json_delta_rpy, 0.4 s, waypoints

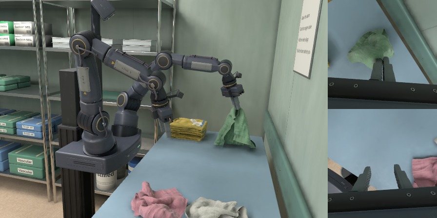R 393 -195 1046, 15 21 -97, 61 -79 -8, 48. L 672 208 1089, 35 17 -92, 75 -64 16, 2. Base. Camera 664 -1243 1409, -25 94 -24, 96 27 3

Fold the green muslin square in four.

{"right": {"position": {"x": -4.2, "y": -9.7, "z": -6.4}, "rotation": {"roll": 2.6, "pitch": -2.8, "yaw": 2.8}, "grip": 0.47}, "left": {"position": {"x": -16.5, "y": -35.6, "z": 46.4}, "rotation": {"roll": 0.1, "pitch": -1.0, "yaw": -7.9}, "grip": 0.05}}
